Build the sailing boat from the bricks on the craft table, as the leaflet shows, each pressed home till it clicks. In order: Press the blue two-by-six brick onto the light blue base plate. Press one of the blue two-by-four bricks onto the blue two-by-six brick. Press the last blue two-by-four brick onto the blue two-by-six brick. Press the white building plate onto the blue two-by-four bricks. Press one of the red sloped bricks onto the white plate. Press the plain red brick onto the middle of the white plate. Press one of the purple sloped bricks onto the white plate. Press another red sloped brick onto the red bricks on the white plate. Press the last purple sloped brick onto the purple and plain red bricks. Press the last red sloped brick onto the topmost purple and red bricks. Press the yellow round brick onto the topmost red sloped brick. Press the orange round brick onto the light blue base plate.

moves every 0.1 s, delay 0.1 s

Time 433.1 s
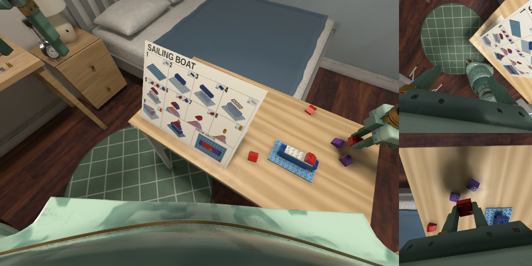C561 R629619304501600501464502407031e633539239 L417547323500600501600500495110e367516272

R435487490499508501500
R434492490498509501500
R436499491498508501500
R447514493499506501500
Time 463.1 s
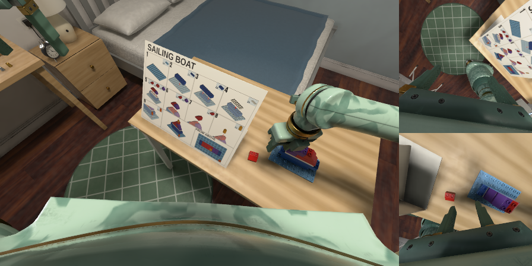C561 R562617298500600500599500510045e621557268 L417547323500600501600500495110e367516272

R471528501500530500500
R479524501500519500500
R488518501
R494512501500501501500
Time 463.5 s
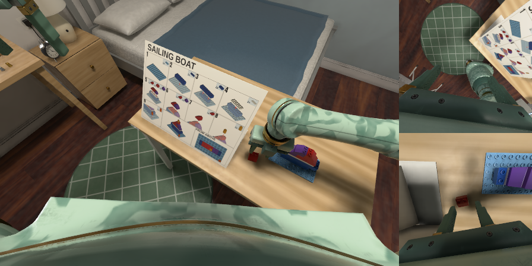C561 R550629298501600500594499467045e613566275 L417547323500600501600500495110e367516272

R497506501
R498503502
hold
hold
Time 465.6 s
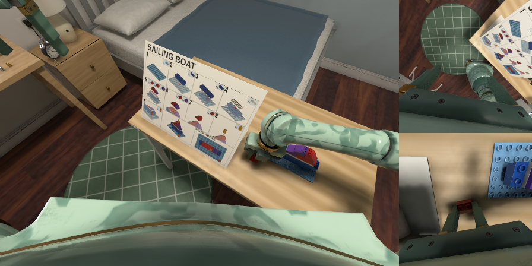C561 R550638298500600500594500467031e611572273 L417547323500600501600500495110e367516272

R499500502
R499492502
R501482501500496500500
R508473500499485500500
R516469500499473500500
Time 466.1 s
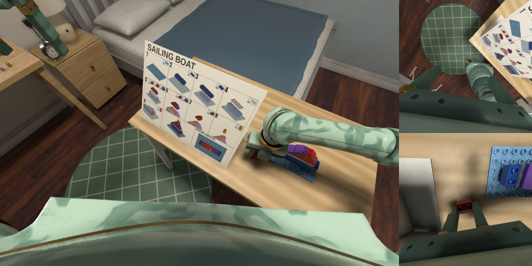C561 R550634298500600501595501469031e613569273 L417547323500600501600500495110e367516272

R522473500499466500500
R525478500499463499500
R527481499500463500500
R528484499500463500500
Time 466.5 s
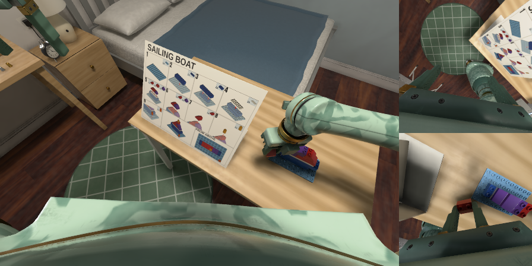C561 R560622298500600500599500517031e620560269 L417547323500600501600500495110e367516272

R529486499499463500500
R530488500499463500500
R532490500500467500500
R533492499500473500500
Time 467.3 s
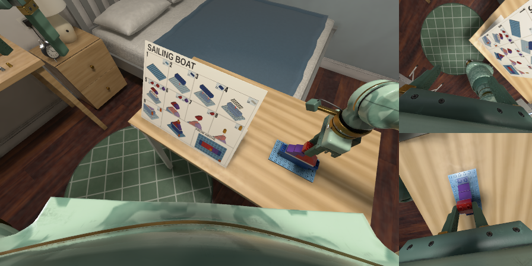C561 R586613296499600500554500584031e631546248 L417547323500600501600500495110e367516272

R497506501
hold
hold
hold
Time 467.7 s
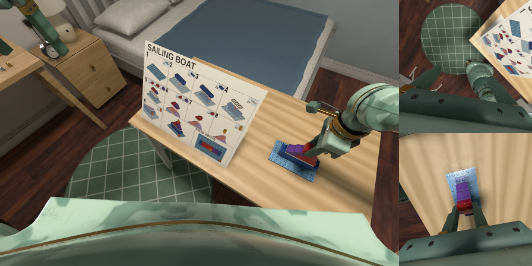C561 R586615296500600500554500584031e631546248 L417547323500600501600500495110e367516272

hold
R498505501
R498507501
R498510501499500499500
R498510501
R498506501499500500500
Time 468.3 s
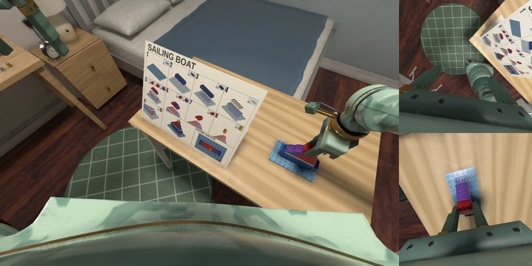C561 R587616296500600501554499584031e632547248 L417547323500600501600500495110e367516272

R498503501
R498502501
hold
hold
hold
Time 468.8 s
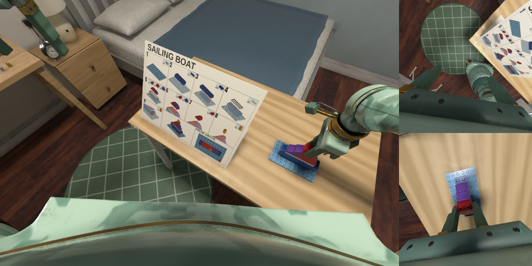C561 R586616296500600501554499584031e631547248 L417547323500600501600500495110e367516272

R497502501499500500511
hold
hold
hold
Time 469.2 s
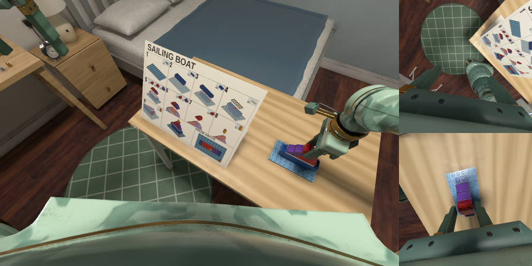C561 R586616296500600500554500584042e631547248 L417547323500600501600500495110e367516272

R498499502
R498491502
R496480504499501500500
R489467513499504500500
R482458524500508500488
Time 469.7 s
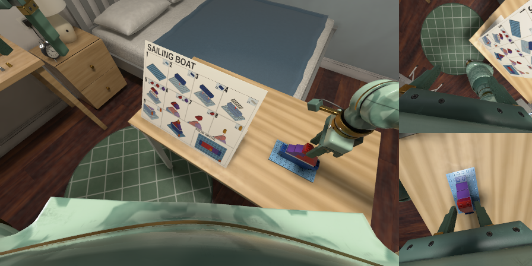C561 R586611296500600500554500584042e631546248 L417547323500600501600500495110e367516272

R475458535500515500500e495490522
R469464543499521500500e490491533
R466470548499525500500
R465475550500527500500
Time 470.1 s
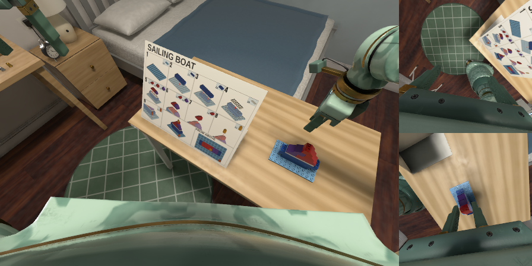C561 R577593310500600500571500571030e626544265 L417547323500600501600500495110e367516272

R464481552500528500500
R463486553500528500500
R463494554501528500500
R463501554501528500500
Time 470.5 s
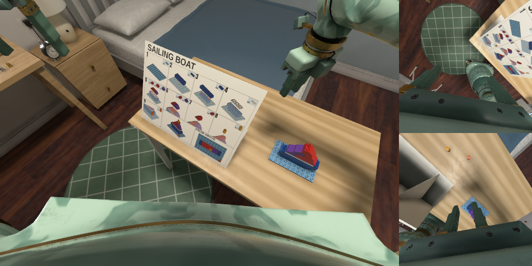C561 R561584331500600499593500536030e610539288 L417548323500600501600500495110e367516272

R464512553501528500500
R465524551501529500500
R470539544501528500500
R476551536502528500500
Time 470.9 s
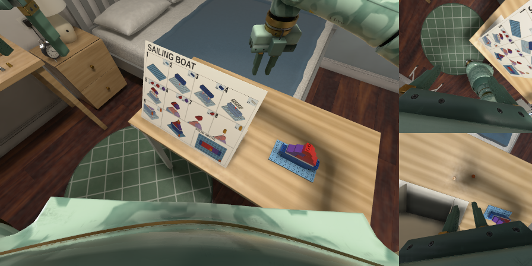C561 R546587353500600498600500493030e589539303 L417548323500600501600500495110e367516272

R484559526502526500500
R490564518501523500500
R494565511501517500500
R497560507502511500500
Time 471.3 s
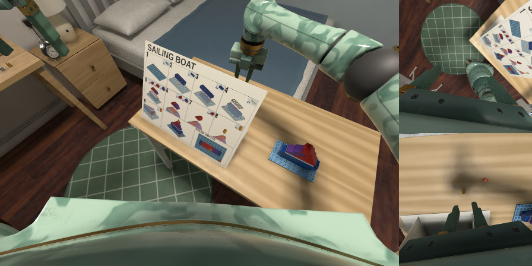C561 R538610364500600499590499456030e573551307 L417548323500600501600500495110e367516272

R499545505
R500530504501501500500
R500519504
R499512504
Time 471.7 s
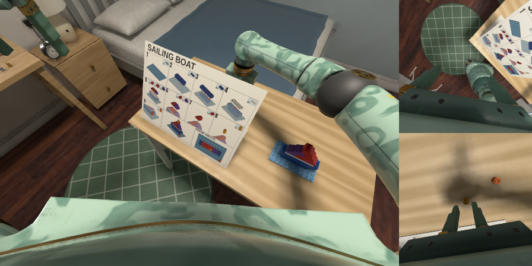C561 R538629365500600500585500447030e567560305 L417547323500600501600500495110e367516272

R499507504500500500500
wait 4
R499503504
hold
R499503505
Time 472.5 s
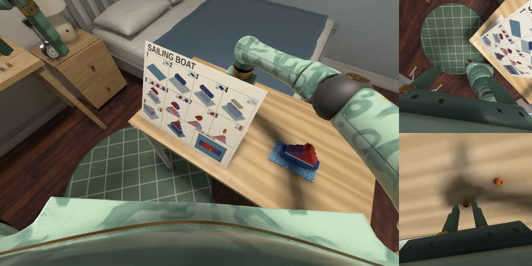C561 R538631365500600500585500447030e567562305 L417548323500600501600500495110e367516272

hold
R499503504
hold
R499506503
R498510503
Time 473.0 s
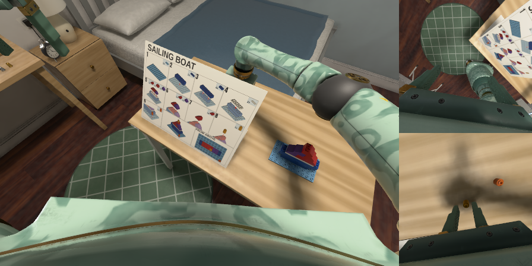C561 R538631365500600500585500447030e566562305 L417548323500600501600500495110e367516272

R498514503
R498516504
R498514504
R499510504
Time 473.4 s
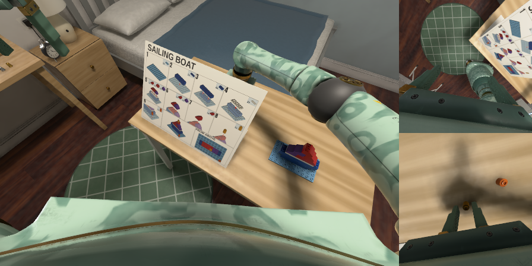C561 R538635365500600500585500447030e565564304 L417548323500600501600500495110e367516272

R499506505500500500470
hold
hold
hold
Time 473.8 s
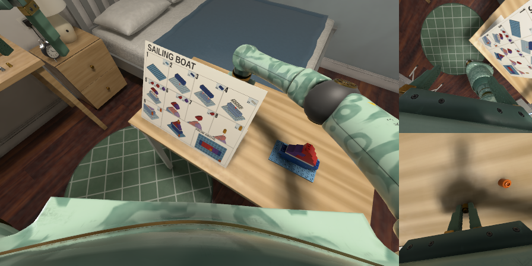C561 R538638365500600500585500447014e563565304 L417548323500600501600500495110e367516272

R501499501e531496497
R504491496
R512485484
R522480470
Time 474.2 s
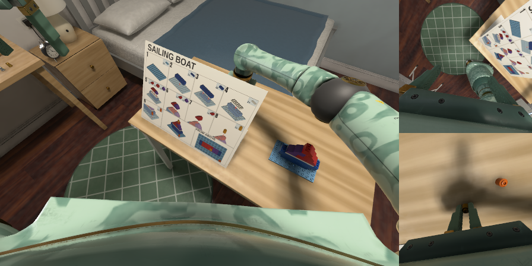C561 R539635363500600501585500447014e568563304 L417547323500600501600500495110e367516272

R529477460
R533477456
R534479454
R534479453
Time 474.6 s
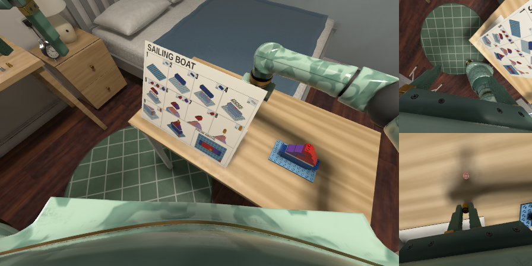C561 R551625347500600502585501447014e594558296 L417547323500600501600500495110e367516272

R534480453
R534480453
R534481453
R533482453
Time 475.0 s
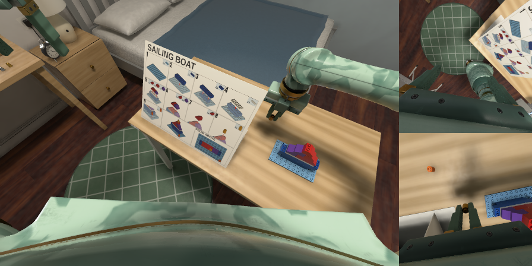C561 R566616326500600501585501447014e615551280 L417547323500600501600500495110e367516272

R532484454
R530487457
R524492466
R515498479
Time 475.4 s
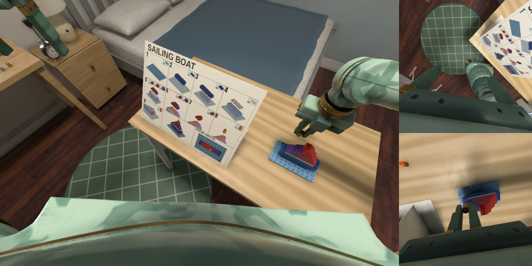C561 R581609306500600501585501447014e629544259 L417547323500600501600500495110e367516272

R507504490
R502507497
R500507501
hold
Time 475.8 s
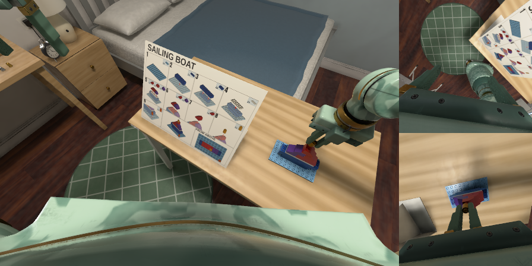C561 R586609299500600500585500447014e631542251 L417547323500600501600500495110e367516272

R498502502
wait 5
R497501501
hold
hold
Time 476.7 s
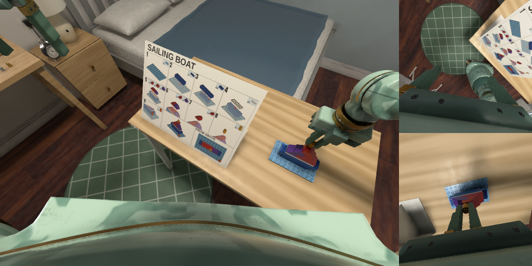C561 R586610299500600500585500447014e631543251 L417547323500600501600500495110e367516272

hold
R498504502
R498507502499500500500
R498508502
R498508502
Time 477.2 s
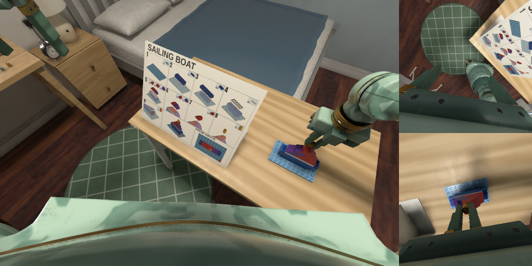C561 R586611299500600500585500447015e631543251 L417547323500600501600500495110e367516272

R498506502
R498503501
R498502501
hold
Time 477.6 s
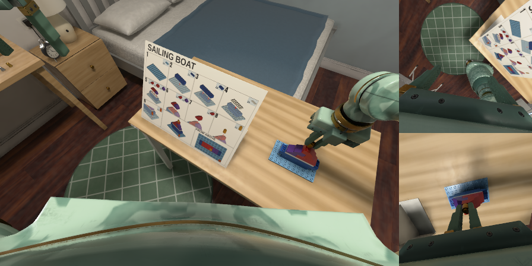C561 R586611299500600500585500447014e631543251 L417548323500600501600500495110e367516272

hold
hold
R498502502499500500512
hold
hold
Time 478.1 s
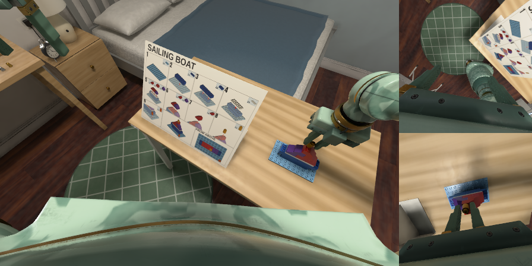C561 R586611299500600500585500447027e631543251 L417547323500600501600500495110e367516272

hold
R498499501
R497491502
R497483504
R493478514500499500500
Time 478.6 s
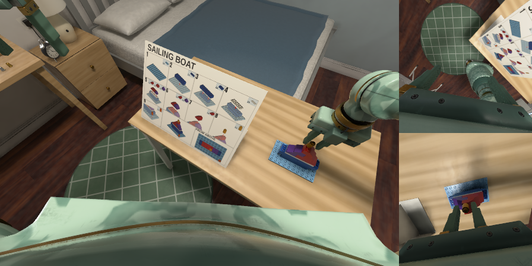C561 R586609299500600500585500447026e631543251 L417547323500600501600500495110e367516272

R489479526500498500503
R483492541500496500500e494500519
R479507552499494500500e488506530
R477517557499493500500e484510532
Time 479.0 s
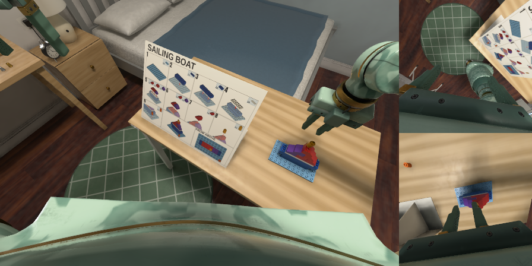C561 R581602310500600500587500450029e628543262 L417547323500600501600500495110e367516272

R477523556500493500500
R479527555501493500500
R479530553501493500500
R479532553501493500500
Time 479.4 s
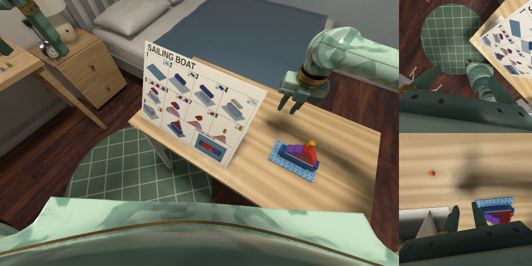C561 R573608330500600499591499458029e614549282 L417548323500600501600500495110e367516272

R480533552501493500500
R482533547501494500500
R485532539501496500500
R490526528
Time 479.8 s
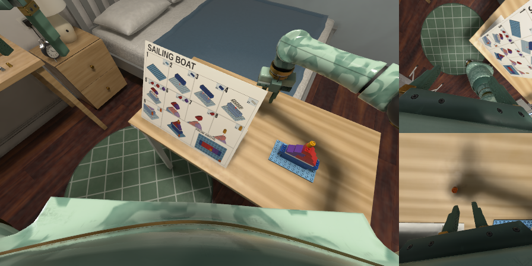C561 R563623354500600498595499469029e595557296 L417548323500600501600500495110e367516272

R495519516502500500500
R498512509
R500509505
R499506503
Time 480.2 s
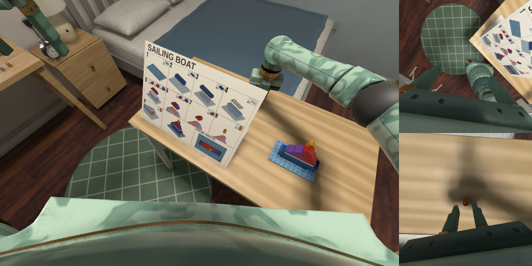C561 R561630362500600499595500470029e585561300 L417548323500600501600500495110e367516272

hold
hold
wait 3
R500503503
hold
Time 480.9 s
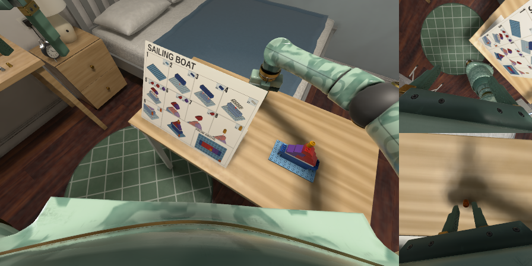C561 R561631362500600500595500470029e585562300 L417548323500600501600500495110e367516272

hold
hold
R499507502
R499512501
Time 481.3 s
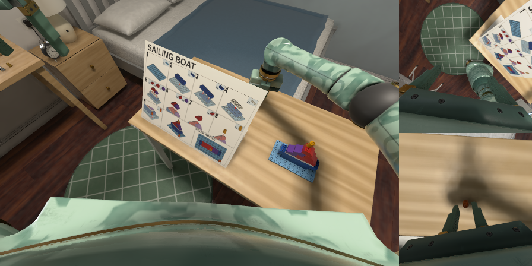C561 R561632362500600500595500470029e585562300 L417548323500600501600500495110e367516272

R499515501
R499515502
R500512502
R499507503500500500470
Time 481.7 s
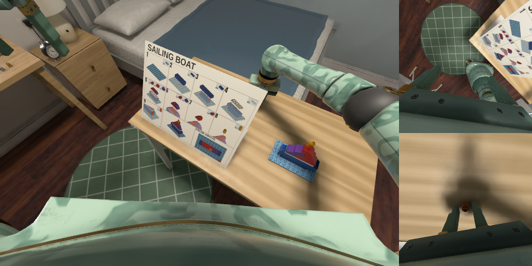C561 R561637361500600500595500470029e583564299 L417548323500600501600500495110e367516272

hold
hold
hold
R500501501
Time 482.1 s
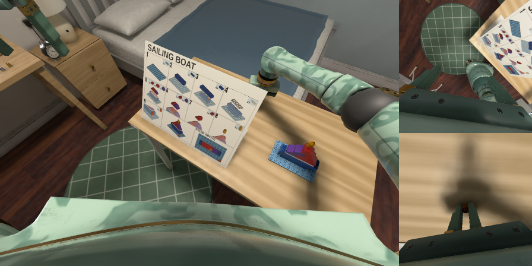C561 R561638361500600500595500470015e583565299 L417548323500600501600500495110e367516272

R502496495
R504490485
R511488467e557489471
R516490449
